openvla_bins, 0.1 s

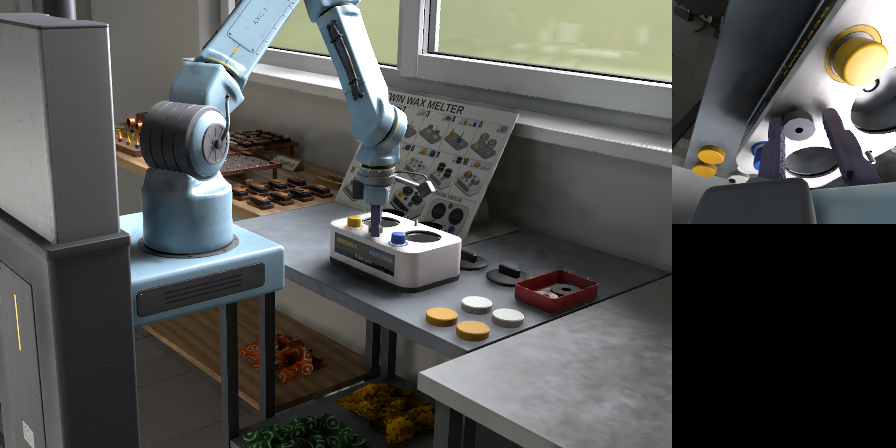R 73 9 1550, -1 95 30, 11 -29 95, 34. Base. Camera 556, 2 -96 -29

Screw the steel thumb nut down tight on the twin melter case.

131 128 128 129 86 115 121 128 128 128
